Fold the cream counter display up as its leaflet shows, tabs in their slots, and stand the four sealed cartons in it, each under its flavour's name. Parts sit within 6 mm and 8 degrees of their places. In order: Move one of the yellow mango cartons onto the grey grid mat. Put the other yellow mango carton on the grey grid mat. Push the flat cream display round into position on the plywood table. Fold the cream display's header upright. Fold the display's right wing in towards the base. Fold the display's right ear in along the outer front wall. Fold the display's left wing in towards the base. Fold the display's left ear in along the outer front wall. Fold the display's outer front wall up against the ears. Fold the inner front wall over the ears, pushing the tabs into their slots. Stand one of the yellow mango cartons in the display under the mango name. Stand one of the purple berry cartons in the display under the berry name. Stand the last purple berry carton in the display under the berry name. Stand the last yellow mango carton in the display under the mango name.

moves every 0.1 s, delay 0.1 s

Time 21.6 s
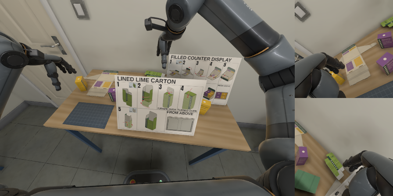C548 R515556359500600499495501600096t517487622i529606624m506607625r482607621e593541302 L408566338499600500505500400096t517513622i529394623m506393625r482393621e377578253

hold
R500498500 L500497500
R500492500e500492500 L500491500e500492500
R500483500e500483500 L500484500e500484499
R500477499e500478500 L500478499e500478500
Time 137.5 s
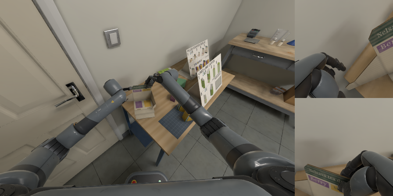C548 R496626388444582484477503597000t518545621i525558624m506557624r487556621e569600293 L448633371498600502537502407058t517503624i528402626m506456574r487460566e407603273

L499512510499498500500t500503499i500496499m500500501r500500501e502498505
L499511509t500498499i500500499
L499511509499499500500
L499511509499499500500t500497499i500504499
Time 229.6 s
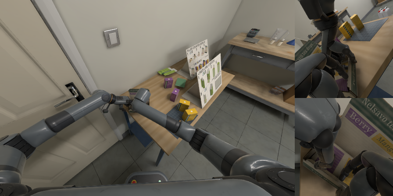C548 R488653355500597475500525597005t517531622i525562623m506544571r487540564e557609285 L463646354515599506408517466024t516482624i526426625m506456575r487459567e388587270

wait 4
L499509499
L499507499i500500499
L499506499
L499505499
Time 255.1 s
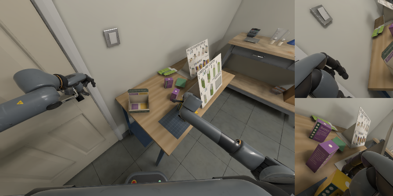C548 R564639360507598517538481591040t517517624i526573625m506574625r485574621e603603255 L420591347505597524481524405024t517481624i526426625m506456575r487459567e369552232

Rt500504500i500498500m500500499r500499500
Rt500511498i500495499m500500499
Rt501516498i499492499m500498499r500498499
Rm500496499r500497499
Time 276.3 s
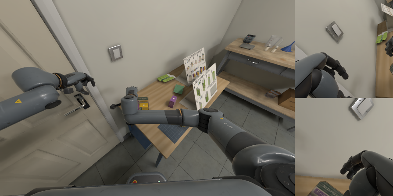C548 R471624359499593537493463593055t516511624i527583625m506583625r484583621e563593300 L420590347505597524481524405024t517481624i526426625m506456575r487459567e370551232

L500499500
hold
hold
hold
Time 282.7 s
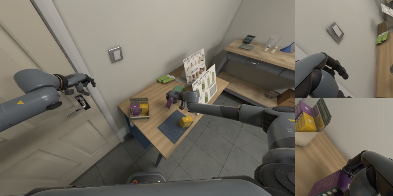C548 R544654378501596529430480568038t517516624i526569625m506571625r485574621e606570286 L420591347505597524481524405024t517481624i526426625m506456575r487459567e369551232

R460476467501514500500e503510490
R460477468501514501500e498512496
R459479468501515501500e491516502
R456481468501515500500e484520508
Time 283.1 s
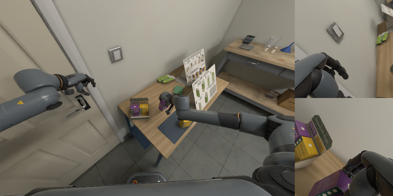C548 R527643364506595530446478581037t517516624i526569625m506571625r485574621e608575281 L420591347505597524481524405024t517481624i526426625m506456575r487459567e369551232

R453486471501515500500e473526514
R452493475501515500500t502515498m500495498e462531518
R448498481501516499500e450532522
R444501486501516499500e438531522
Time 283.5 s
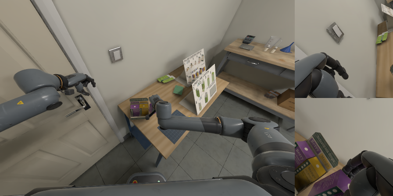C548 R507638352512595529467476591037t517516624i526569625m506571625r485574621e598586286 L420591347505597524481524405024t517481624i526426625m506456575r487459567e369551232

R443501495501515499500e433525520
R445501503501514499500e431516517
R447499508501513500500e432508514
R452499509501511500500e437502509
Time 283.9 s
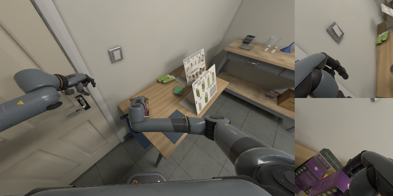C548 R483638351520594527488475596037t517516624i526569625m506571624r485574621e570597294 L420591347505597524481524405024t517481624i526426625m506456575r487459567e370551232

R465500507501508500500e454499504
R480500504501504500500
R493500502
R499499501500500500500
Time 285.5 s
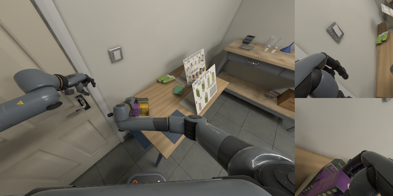C548 R471644354523594524497476597037t517516624i526569625m506571624r485574621e549599295 L420591347505597524481524405024t517481624i526426625m506456575r487459567e370551232

R502507499
R501512500501500500500
R500516503
R500515506500500500500
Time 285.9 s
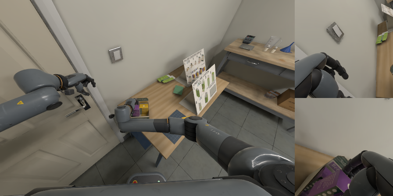C548 R472648355523594525497475597037t517516624i526569625m506571624r485574621e549600295 L420591347505597524481524405024t517481624i526426625m506456575r487459567e370551232

R500511508499500500500
R500507509
R499508507502500500500
R499511503504500500500e497500500
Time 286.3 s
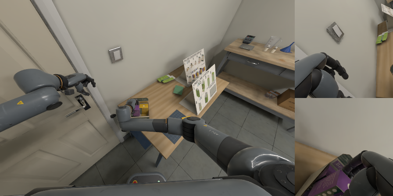C548 R472653358523594524497476597037t517516624i526569625m506571624r485574621e547600294 L420591347505597524481524405024t517481624i526426625m506456575r487459567e370551232

R499514498504500500500e498502498
R500514497505500500500e498504496
R500514496504500501500e497505495
R499512497503500501500e497503496
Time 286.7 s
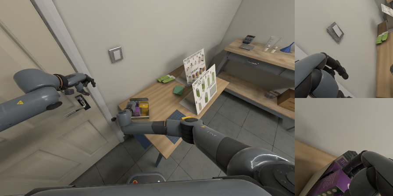C548 R471659358523592530497470595037t517516624i526569625m506571624r485574621e546601293 L420591347505597524481524405024t517481624i526426625m506456575r487459567e370551232

R499510498
R500508499500500500500
R500505499498500500500t500515498i500493499r500499500
R500503499497500500500
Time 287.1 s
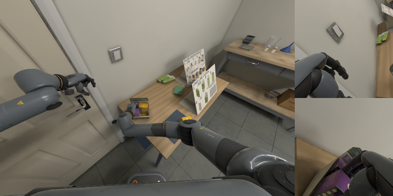C548 R471663357523592531498468595037t517516624i525569625m506570624r485574621e545602292 L420591347505597524481524405024t517481624i526426625m506456575r487459567e370551232

hold
hold
R500500500500500500500
hold
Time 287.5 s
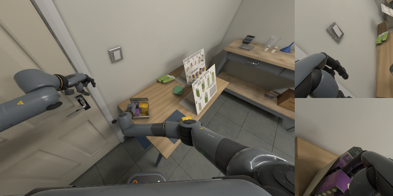C548 R471663357523593530498469595037t517516624i526569625m506571624r485574621e544602292 L420591347505597524481524405024t517481624i526426625m506456575r487459567e369551232

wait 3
R500501500
R501502500498500500500t500512498r500499500
R501502499t500505500i500497500m500498500
R501502498t500499500i500501500m500501500r500501500
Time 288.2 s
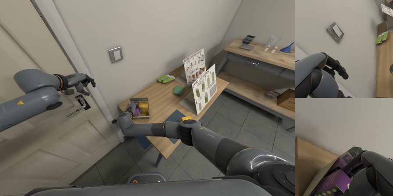C548 R471663357523593530498470595037t517516624i526569625m506571624r485574621e544602292 L420591347505597524481524405024t517481624i526426625m506456575r487459567e370551232

R501502497t500499500i500501500m500501500
R500501497t500498500i500502500m500502500r500503500
R500500498t500498500i500502500m500502500r500503500
R500498499i500501500r500502500
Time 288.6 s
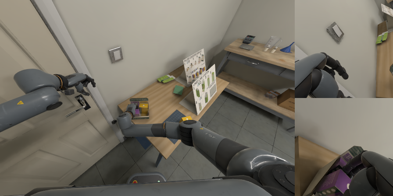C548 R471663356523593529498471596042t517514624i526573625m506574624r485576621e545602291 L420591347505597524481524405024t517481624i526426625m506456575r487459567e370551232

R500495499t500497500i501506499m500505500r500503500
R500492499t500501500m500503500r500501500
R500489499t500500499i501506499m500504500r500502500
R501487498t500501500r500502500
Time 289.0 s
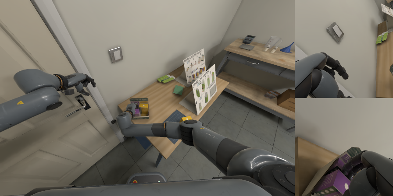C548 R471661355523593529498471596048t517513624i526578625m506578625r485578621e545602292 L420591347505597524481524405024t517481624i526426625m506456575r487459567e370551232

R502484496t500498500i500504500m500504500r500504500
R505481493500499500500t500499500i500501500m500502500r500502500
R515483491t500497500i500503500m500504500r500504500
R528487491499498501500t500499500i500501500m500501500r500501500e536498501
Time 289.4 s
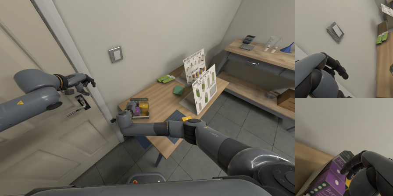C548 R473653353522593529497471596052t517512624i527582624m506581625r484581621e549602292 L420591347505597524481524405024t517481624i526426625m506456575r487459567e370551232

R543493492498497503500t500497500i500503500m500503500r500503500e551497498
R554499492498496503500t500499500i500501500m500501500r500501500e561495491
R560501492498496503500t500497500i500502500m500503500r500503500e566492485
R561500492498496504500t500499500m500501500r500501500e565486481
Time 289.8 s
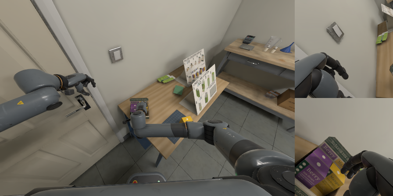C548 R492651349517594528493473596057t517510624i527584624m506584625r484584621e570601291 L420591347505597524480524405024t517481624i526426625m506456575r487459567e370551232

R560500492498496504500t500497500i500502500m500502500r500502500e563480477
R559500492497495503500t500499500e558475474
R560501492497495503500t500498500i500502500m500502500r500502500e554470470
R560501492497496503500e549465468
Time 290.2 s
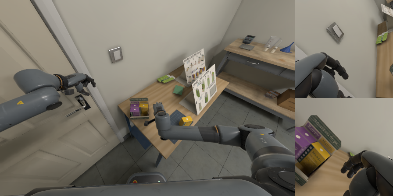C548 R518651346509596526488476596061t517508624i527586624m506586625r484586621e597592281 L420591347505597524481524405024t517481624i526426625m506456575r487459567e370551232

R560500492498496504500t500498500i500502500m500502500r500502500e544460467
R560500492498496504500e537458467
R558500493497496503500t500498500i500502500m500502500r500502500e529458469
R555500493497495503500t500498500e522459471
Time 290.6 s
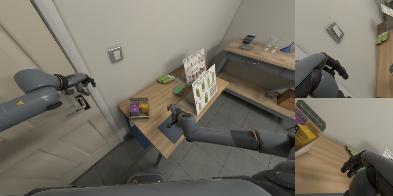C548 R544651342503597523483478596065t517506624i527587624m506588625r484588621e616576267 L420591347505597524480524405024t517481624i526426625m506456575r487459567e369551232

R553500493497495503500t500498500i500502500m500502500r500502500e516463473
R552501493497496503500t500498500e511468476
R540501495498497502500e507475483
R525500497e503487490
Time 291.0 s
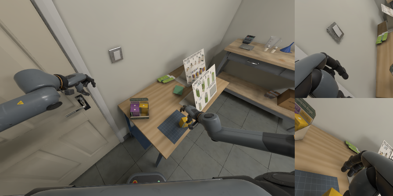C548 R566651339497598519477481596068t517504624i527589624m506589624r484590621e624559255 L420591347505597524480524405024t517481624i526426625m506456575r487459567e369551232

R512500499499500501500
hold
R500500500500500500500
R500500500
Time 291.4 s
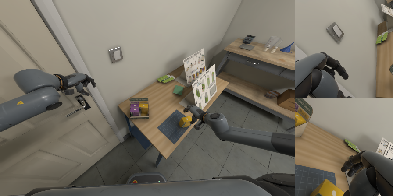C548 R570651339496598518477482596069t517504624i527589624m506590624r484590621e625556252 L420591347505597524481524405024t517481624i526426625m506456575r487459567e370551232

hold
Rt500501500i500499500m500499500r500499500
R500505500
R499510500500501500500i500497500m500498500r500498500
R499517500501502500500t500501500i500498500m500499500r500497500
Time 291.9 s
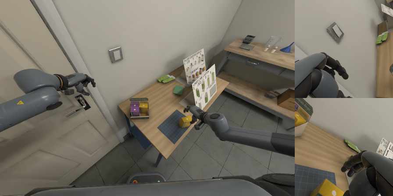C548 R570652339496598518477482596068t517504624i527589624m506589625r484589621e625557252 L420591347505597524481524405024t517481624i526426625m506456575r487459567e369551232

R499521500501502500500t500505500i500496500m500498500r500495500
R499520499t500503500i500496500m500496500
R499516500500501500500t500504500i499495500m500495500r500495500
R500512500t500504500i499494500m500495500r500495500
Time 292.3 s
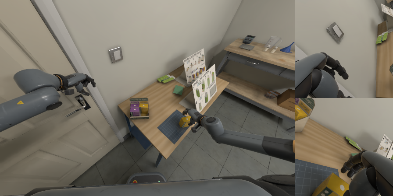C548 R570660338496598519479481596062t517507624i527585624m506587625r484585621e624564252 L420591347505597524481524405024t517481624i526426625m506456575r487459567e369551232

R500508500t500504500i499494500m500495500r500495500
Rt500504500i500495500m500495500r500495500
Rt500504500i500495500m500495500r500495500
Rt500504500i500495500m500495500r500495500
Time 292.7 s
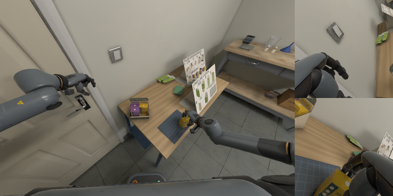C548 R570664339496598519480481596051t517511624i526578624m506580625r485579621e623568252 L420591347505597524481524405024t517481624i526426625m506456575r487459567e370551232

Rt500504500i500495500m500495500r500495500
Rt500504500i500496500m500495500r500495500
Rt500504500i500496500m500495500r500495500
Rt500500499i500499500m500495500r500501500
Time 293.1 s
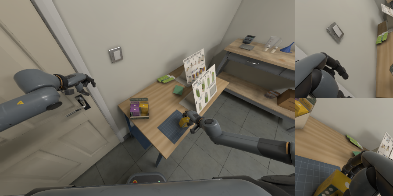C548 R570664339496598519480481596041t517515624i526573625m506574625r485574621e623568252 L420591347505597524481524405024t517481624i526426625m506456575r487459567e369551232

Ri500501500m500495500r500501500
Rt500505500i500499500m500500499r500499500
Rt501512499i500495499m500499499r500499500
Rt501516498i499492499m500498499r500498500
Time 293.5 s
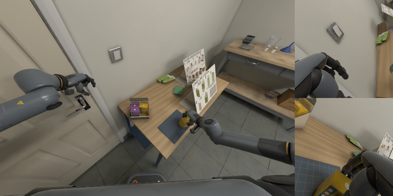C548 R570664339496598519480481596040t517515623i526572625m506571625r485573621e623568252 L420591347505597524481524405024t517481624i526426625m506456575r487459567e369551232

Rm500496499r500498499
R500500500t501514498i499492499m500495499r500497499
hold
Rr500498500
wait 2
R500497500
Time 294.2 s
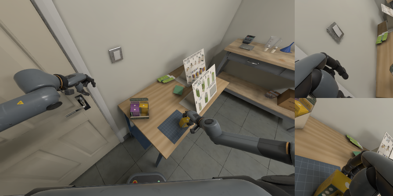C548 R570664339496598519480481596037t517517623i526571625m506572625r485573621e623568252 L420591347505597524481524405024t517481624i526426625m506456575r487459567e369551232

R499492500
R493485501
R485481503501501500500
R470481506501502500500e497499514
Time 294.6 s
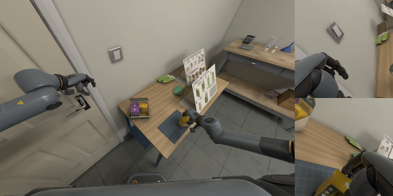C548 R568660339496598519480481596037t517517623i526571625m506572625r485573621e623565253 L420591347505597524481524405024t517481624i526426625m506456575r487459567e369551232

R455483509501503500500e493509522
R447485510501503500500e488519526
R444486511501503500500e484526528
R440485511502504500500e478531531
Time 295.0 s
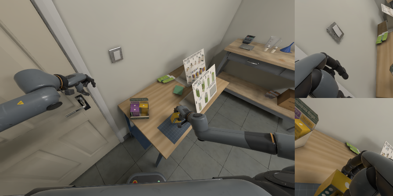C548 R549653343497598520484479597037t517517623i526571625m506572625r485573621e621569261 L420591347505597524481524405024t517481624i526426625m506456575r487459567e370551232

R438484511502504500500e472532534
R440484511502504501500e467530534
R441485512502504501500e463528533
R443486511501503500500e459525532
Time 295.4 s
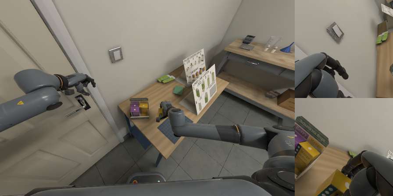C548 R523646348497597523490477597037t517517623i526571625m506572625r485573621e609582275 L420591347505597524481524405024t517481624i526426625m506456575r487459567e369551232

R443486510501503500500e455521531
R445486510502504500500e453517529
R450486510502503500500e455512524
R464490507501502500500e467507516
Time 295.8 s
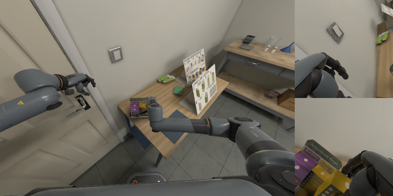C548 R499640353499597525495475597037t517517623i526571625m506572625r485573621e589592289 L420591347505597524481524405024t517481624i526426625m506456575r487459567e370550232

R479493504
R491497501
hold
hold
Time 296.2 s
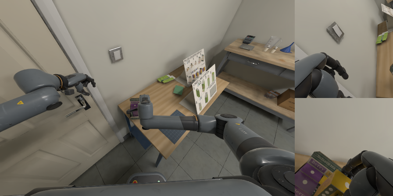C548 R490638354500597526497474597037t517517623i526571625m506572625r485573621e579594293 L420591347505597524481524405024t517481624i526426625m506456575r487459567e370550232

hold
R500501502499500500500
R501502503498500499500
R501505503
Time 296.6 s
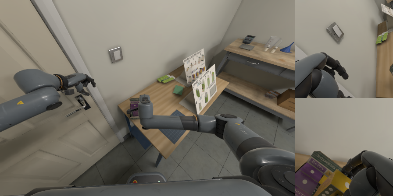C548 R490638355500597525496475597037t517517623i526571625m506572625r485573621e579594294 L420591347505597524481524405024t517481624i526426625m506456575r487459567e370550232

R501509501
R500510500
R499509500
R497505500
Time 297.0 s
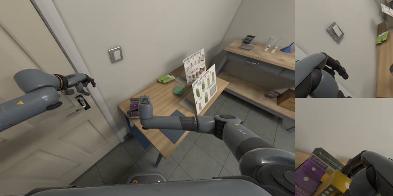C548 R490642356500597524496476597037t517517623i526571625m506572625r485573621e578594293 L420591347505597524481524405024t517481624i526426625m506456575r487459567e369550232

R497502500
R497502500
R497504499
R498510499
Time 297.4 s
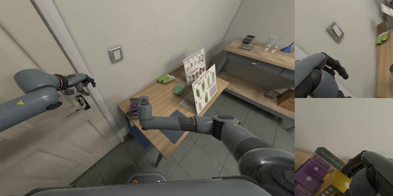C548 R489644356500597524496476597037t517517623i526571625m506572625r485573621e577595293 L420591347505597524481524405024t517481624i526426625m506456575r487459567e370550232

R499516501501500500500e496503499
R500517505e496501500
R500514509500500500500
R500511508
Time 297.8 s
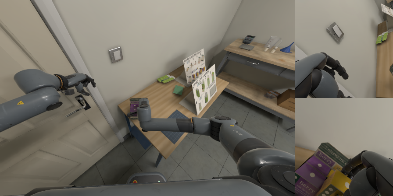C548 R489650357501597525496475597037t517517623i526571625m506572625r485573621e575597293 L420591347505597524480524405024t517481624i526426625m506456575r487459567e369551232

R500510505501500500500
R501512501503500500500
R501515497505500500500
R501515496505500501500
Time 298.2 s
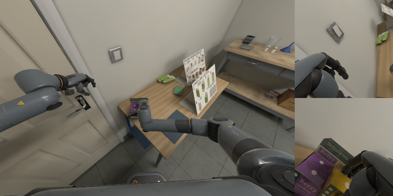C548 R489656359501596527496473596037t517517624i526571625m506571625r485572621e574598292 L420592347505597524481524405024t517481624i526426625m506456575r487459567e370551232

R501515497504500501500
R501512498
R502510498
R501506499499500500500
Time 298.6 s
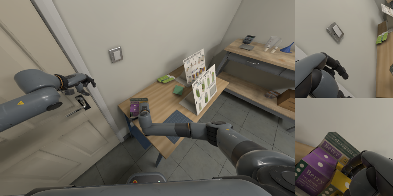C548 R489662358500595532497468595037t517517624i526571625m506571625r485572621e573601290 L420592347505597524481524405024t517481624i526426625m506456575r487459567e370551232

R501503499498500500500
hold
hold
R500501500499500500500
hold
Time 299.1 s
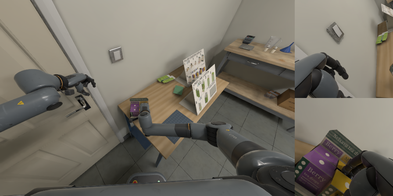C548 R489663357500595530496470595037t517517624i526571625m506571624r485573621e573601289 L420592347505597524481524405024t517481624i526426625m506456575r487459567e370551232

R500501499t501510499i500494499m500497500
Rt500503500i500498500m500499500r500499500
R500501498t500499500i500501500m500501500r500501500e501498502
R501501497t500499500i500501500r500502500
R501500497t500498500i500502500m500502500r500503500
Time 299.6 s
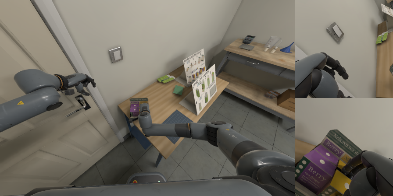C548 R489663357500595530496470595040t516516624i526572625m506573625r485573621e573601290 L420591347505597524481524405024t517481624i526426625m506456575r487459567e370551232

Rt500498500i500502500m500502500r500503500
R500498498t500498500i500502500m500502500
R500494499t500498500i501506500m500505500r500503500
R500492500t500500499i501505499m500504499
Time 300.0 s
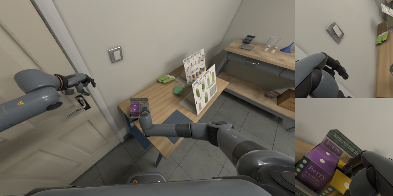C548 R490662356500596530496470595045t516514624i526575625m506576625r485576621e574601290 L420591347505597524481524405024t517481624i526426625m506456575r487459567e370550232

R500490500t501500500r500503500
R500489498t500499500i500502500m500502500r500503500
R500484496t500498500i500502500m500503500r500503500
R502481494500499500500t500498500i500502500r500503500
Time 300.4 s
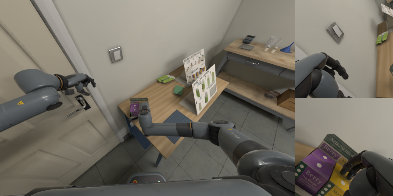C548 R490658355500596530496471595050t517513624i527580625m506580624r484580621e575600290 L420591347505597524481524405024t517481624i526426625m506456575r487459567e370550232

R506480492500497499500t500496500i500504500m500504500r500504500e514491502
R511483491499496499500t500498500i500502500m500502500r500502500
R518487491498493500500t500494500i500505500m500505500r500505500
R523491492498490500500t500498500i500502500m500502500r500502500
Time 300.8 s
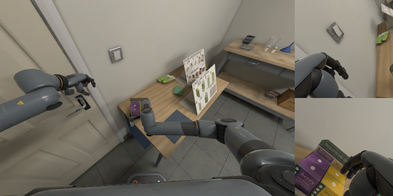C548 R493649352499596529491471595056t517510623i527583625m506583624r484583621e581597290 L420591347505597524481524405024t517481624i526426625m506456575r487459567e370550232

R525492492499489500500t500494500i501506500m500506500r499506500
R525492493499489500500t500498500i500502500m500502500r500502500e534478491
R525492493498489500500t500493500i501507500m500507500r499507500e533475490
R525492492498489500500t500498500i500502500m500502500r500502500e531475487
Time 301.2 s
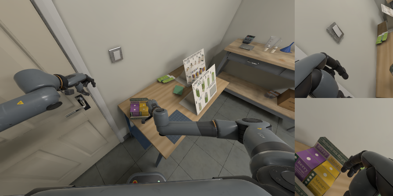C548 R503646349495596527476473593066t516505624i527588625m506588624r484588621e595589286 L420591347505597524481524405024t517481624i526426625m506456575r487459567e369550232

R524493492498489500500t500493500i501507500m500507500r499507500e528476486
R522494493498490500500t500498500i500502500m500502500r500502500e523478487
R516495495499493500500t500495500i500505500m500505500r500505500e515483491
R510497498499496500500
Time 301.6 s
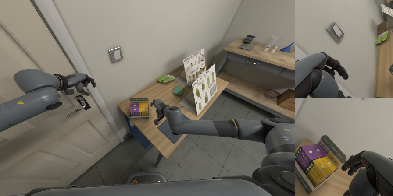C548 R513643345491597523462475589077t516500624i528594625m506594624r483594621e607579280 L420591347505597524481524405024t517481624i526426625m506456575r487459567e369550232

R504499499
hold
hold
hold
